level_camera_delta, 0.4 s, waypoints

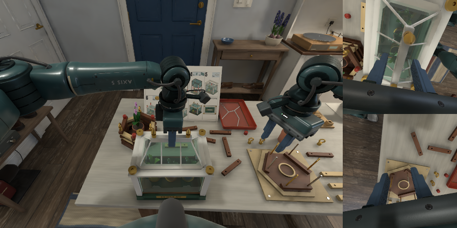R 288 358 282, 0 100 -1, -38 0 92, 40. L 1 374 315, -2 100 -1, 1 -1 -100, 44. Base. Head 0 42. Camera 638, 0 67 74, 100 0 0

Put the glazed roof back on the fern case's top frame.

R500500500500500500500 L476432498500500500500 B500500500 E500500
